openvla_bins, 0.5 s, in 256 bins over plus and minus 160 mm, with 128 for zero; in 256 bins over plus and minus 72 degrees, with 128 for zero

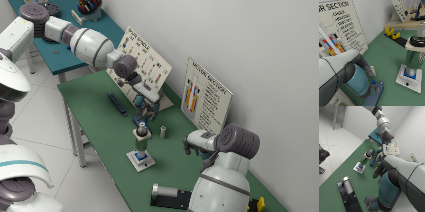R 122 187 1047, -7 71 70, -50 -64 59, 41, tips 22 15 146, 22 100 148, 9 54 93. L -57 49 1418, -11 88 47, -99 -15 6, 15, tips 21 -33 153, 23 -82 155, 9 -54 93. Base. Camera 1143, 7 -71 -70

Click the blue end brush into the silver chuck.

128 128 128 128 128 128 89 128 128 128 128 128 128 128 128 128 126 153 152 128 128 128 31 128 128 128 128 128 128 128 128 128 128 128 128
